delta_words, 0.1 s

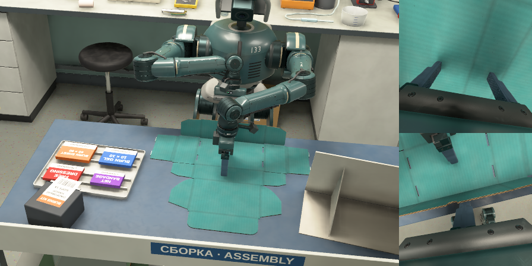R 132 946 1428, -5 94 -33, -99 -1 14, 0. L 120 998 1257, 0 100 0, -10 0 -99, 100. Base. Camera 1013, 2 57 82, 100 -3 0

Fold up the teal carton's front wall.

R left 1 up 9 away 26 cw 3 tipright 2 open 40 L right 4 up 26 away 3 tipnear 1 close 40 B500500500
